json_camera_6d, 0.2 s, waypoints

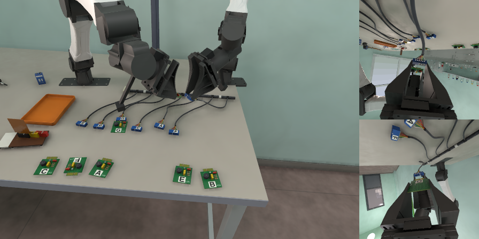R -31 -77 624, 69 17 70, -53 -55 65, 44. L 37 -79 673, -77 64 -4, 49 55 -68, 31. Camera 463, 4 -78 -63
{"right": {"position": [-0.031, -0.077, 0.624], "rotation": [-0.492, 0.820, 0.291, -0.526, -0.547, 0.651], "gripper": 0.044}, "left": {"position": [0.037, -0.079, 0.673], "rotation": [0.410, 0.544, 0.732, 0.490, 0.546, -0.679], "gripper": 0.031}}

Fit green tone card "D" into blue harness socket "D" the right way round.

{"right": {"position": [-0.023, -0.077, 0.627], "rotation": [-0.492, 0.820, 0.291, -0.526, -0.547, 0.651], "gripper": 0.034}, "left": {"position": [0.037, -0.079, 0.673], "rotation": [0.410, 0.544, 0.732, 0.490, 0.546, -0.679], "gripper": 0.021}}
